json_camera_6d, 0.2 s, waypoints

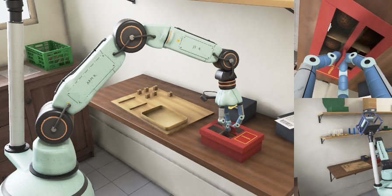R 308 106 1178, 14 96 25, 79 -26 55, 2, tips 0 -13 146, 5 4 145, -7 4 144. Base. Camera 675, -5 -91 -41
{"arm": {"position": [0.308, 0.106, 1.178], "rotation": [-0.595, -0.115, 0.795, 0.791, -0.259, 0.555], "gripper": 0.002, "thumb": [0.000, -0.013, 0.146], "index": [0.005, 0.004, 0.145], "middle": [-0.007, 0.004, 0.144]}, "base": [0.000, 0.000, 0.000]}

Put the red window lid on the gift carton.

{"arm": {"position": [0.308, 0.106, 1.178], "rotation": [-0.595, -0.117, 0.795, 0.791, -0.259, 0.554], "gripper": 0.000, "thumb": [0.000, -0.001, 0.140], "index": [-0.008, -0.005, 0.136], "middle": [0.006, -0.004, 0.136]}, "base": [0.000, 0.000, 0.000]}
